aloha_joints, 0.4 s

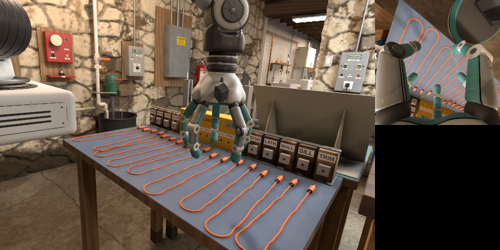R joints 40 15 126 -1 39 -112, 378 -264 923, -1 -1 -100, 30 95 -1, 104, tips 0 -65 147, 55 -18 147, 34 46 147, -34 46 147, -56 -18 147. Torso joints 664. Base. Camera 4 -519 1074, 72 65 -24, 68 -74 6
[0.690, 0.255, 2.200, -0.012, 0.688, -1.946, 0.66, 0.000, -0.065, 0.147, 0.055, -0.018, 0.147, 0.034, 0.046, 0.147, -0.034, 0.046, 0.147, -0.056, -0.018, 0.147, 0.664, 0.000, 0.000, 0.000]

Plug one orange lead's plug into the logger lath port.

[0.517, 0.291, 2.196, -0.001, 0.651, -1.610, 0.46, 0.000, -0.051, 0.147, 0.038, -0.012, 0.147, 0.023, 0.032, 0.147, -0.023, 0.032, 0.147, -0.038, -0.012, 0.147, 0.664, 0.000, 0.000, 0.000]
